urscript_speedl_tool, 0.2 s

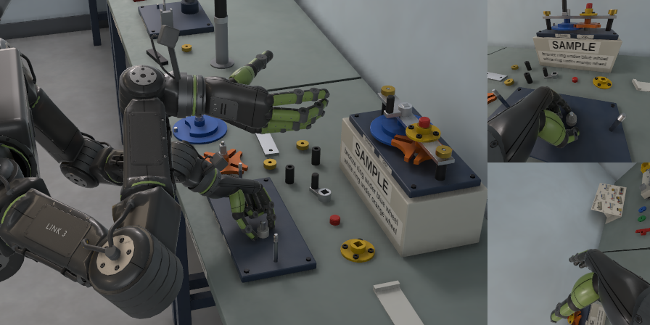R 66 545 1071, 75 -4 66, 65 21 -73, 96, tips 15 -12 123, 21 106 124, 4 106 125, -13 107 122, -28 104 102. L 24 995 1294, 41 82 -40, -70 0 -71, 21, tips 15 -22 124, 15 -72 125, 6 -43 73, -10 -40 64, -21 -39 57. Base. Camera 1027, -1 54 84, 100 1 0

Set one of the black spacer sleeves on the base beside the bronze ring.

speedl(in_tool([0.000, 0.000, 0.000, 0.00, 0.00, 0.00]), a=5) # right
rq_move(0) # right
set_thumb([0.000, 0.000, 0.000]) # right
set_index([0.000, 0.000, 0.000]) # right
set_middle([0.000, 0.000, 0.000]) # right
set_ring([0.000, 0.000, 0.000]) # right
set_little([0.000, 0.000, 0.000]) # right
speedl(in_tool([0.039, -0.047, -0.104, -0.11, 0.09, 0.11]), a=5) # left
rq_move(197) # left
set_thumb([0.000, 0.000, 0.000]) # left
set_index([0.000, 0.000, 0.000]) # left
set_middle([0.000, 0.002, 0.005]) # left
set_ring([0.000, -0.001, 0.006]) # left
set_little([-0.003, -0.001, 0.006]) # left
set_base([0.000, 0.000, 0.00])
